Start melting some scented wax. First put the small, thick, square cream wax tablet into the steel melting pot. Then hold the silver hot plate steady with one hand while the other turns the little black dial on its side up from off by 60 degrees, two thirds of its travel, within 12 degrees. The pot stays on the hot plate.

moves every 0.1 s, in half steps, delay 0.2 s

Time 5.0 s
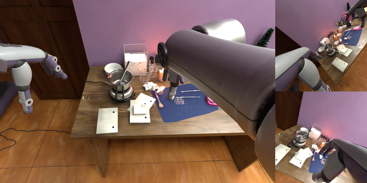C545 R526589345491600500501500600067t517512638i527595638m505596638r489530586 L443571321500600501475501403106t517512636i528385637m505384638r482384634

R450556569501484506500
R453566564501486506500
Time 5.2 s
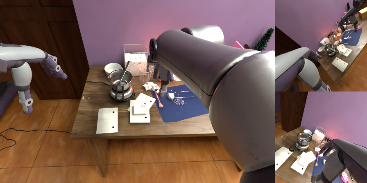C545 R518596355487599499493500600077t517505637i527598638m506598638r489531588 L443571321500600501475501403106t517512636i528385637m506384638r482384634

R461574552501490506500
R472582537503492503500
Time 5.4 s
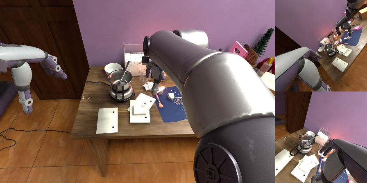C545 R512602363485599498487500599077t517505637i527598638m505599638r489531588 L443571321500600501475501403106t517512636i528385637m505384638r482384634

R483588522503494503500
R490588510
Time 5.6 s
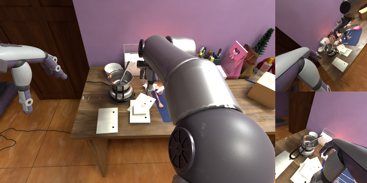C545 R509608367484599498484500599077t517505637i527598638m506599638r489531588 L443571321500600501475501403106t517512636i528385637m505384638r482384634

R497574503
R498554500
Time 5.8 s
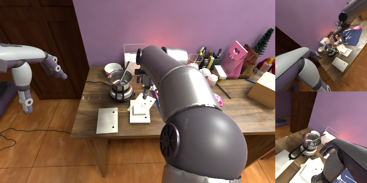C545 R506621370483598498481498598077t517504637i527598638m506599638r489531588 L443571321500600501475501403106t517512636i528385637m506384638r482384634

R500532500
hold
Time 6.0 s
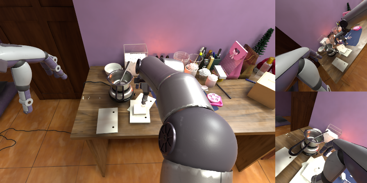C545 R506628370483598498481498598077t517504637i527598638m505599638r489531588 L443571321500600501475501403106t517512636i528385637m505384638r482384634

hold
R500502500t500502500i500498500m500499500
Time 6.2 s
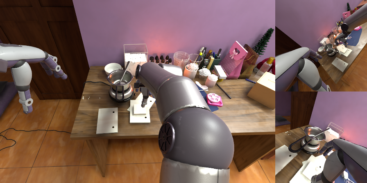C545 R506631370482598499481498598077t517504637i527598638m505599638r489531588 L443571321500600501475501403106t517512636i528385637m505384638r482384634

R498520498t500504500
R496540499t500508501i500496501m500496500r500499497
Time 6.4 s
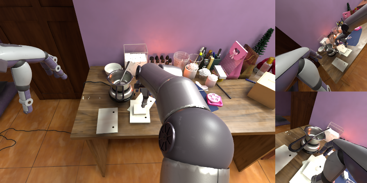C545 R506631370482598499482498598077t517505637i527598638m506599638r489531588 L443571321500600501475501403106t517512636i528385637m506384638r482384634

R494558499t500501500i500499500m500498500r500499500
R493568497r500500501
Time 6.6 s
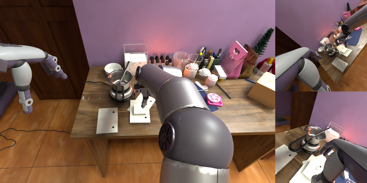C545 R506634370482598499482498598074t517507637i527597638m506598638r489531588 L443571321500600501475501403106t517512636i528385637m506384638r482384634

R497560497
R500546500
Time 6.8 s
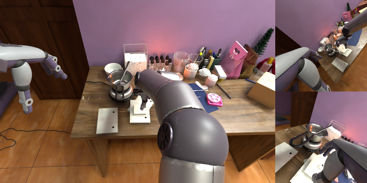C545 R505641370482598498482498598070t517509637i527595638m505596638r489530587 L443571321500600501475501403106t517512636i528385637m506384638r482384634

R498538500
R498532500
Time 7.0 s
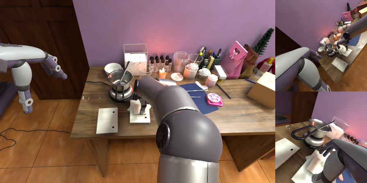C545 R505646370483598499482498598072t516507637i527596638m505596638r489530588 L443571321500600501475501403106t517512636i528385637m506384638r482384634

R500520498
R502512498
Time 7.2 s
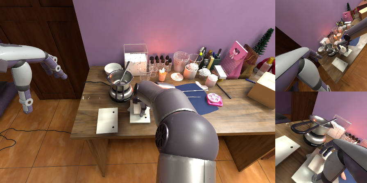C545 R505651370483598499482498598072t516507637i527596638m506596638r489531589 L443571321500600501475501403106t517512636i528385637m505384638r482384634

Rm500502501
hold
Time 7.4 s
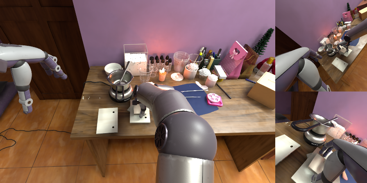C545 R505651370483598500481497598072t517507637i527596638m506595637r489531589 L443571321500600501475501403106t517512636i528385637m505384638r482384634

Rt500504500i500496500m500498501
R501506496t500506500i499494500m500496500
R501500496
R500500498t500506500i499494500m500495500
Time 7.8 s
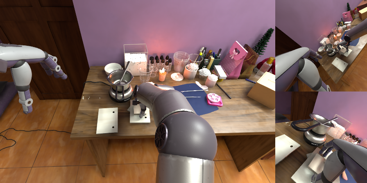C545 R505651370483598500481497598070t517508636i526594638m506595637r489531589 L443571321500600501475501403106t517512636i528385637m505384638r482384634

Rt499505500i500495500m500495500
Rt499500500i500495500m500495500
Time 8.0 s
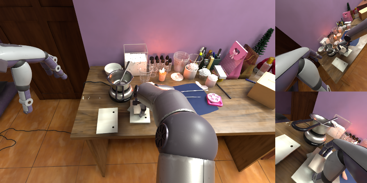C545 R505651370483598499482498598063t517512637i526590638m505592637r489531589 L443571321500600501475501403106t517512636i528385637m505384638r482384634

Ri500501500
Ri500501500m500496500
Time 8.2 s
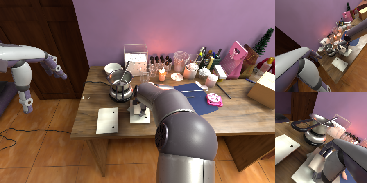C545 R505651370483598499482498598060t516513637i526589638m505590637r489531589 L443571321500600501475501403106t517512636i528385637m506384638r482384634

Rm500496500
Rm500496500
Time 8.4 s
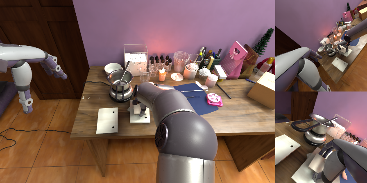C545 R505651370483598499482498598060t516512637i526589638m505587637r489531589 L443571321500600501475501403106t517512636i528385637m505384638r482384634

Rm500496500
Rt501504500i500498500m500499500r500500499
Rt501509500i500496500m500498500r500499496
Rt501514499i500494500m500496499r500498495
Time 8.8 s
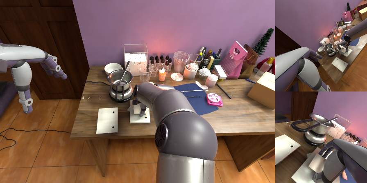C545 R505651370483598499482498598058t516512637i526589638m506586638r489531588 L443571321500600501475501403106t517512636i528385637m505384638r482384634

Rm500495499r500499495
Rt500512499i499493500m500493499r500499495
Rr500499495
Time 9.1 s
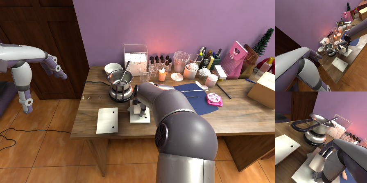C545 R505651370483598499482498598056t517514637i526588638m505586637r489529584 L443571321500600501475501403106t517512636i528385637m505384638r482384634

Rr500499495
Rt501512499r500499495
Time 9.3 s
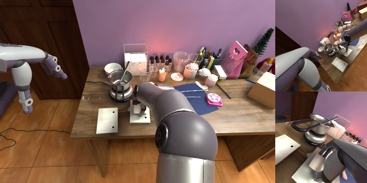C545 R505651370483598499482498598056t516515637i526588638m506586638r489529582 L443571321500600501475501403106t517512636i528385637m506384638r482384634

Rr500499495
R500498500r500499495 L500502502
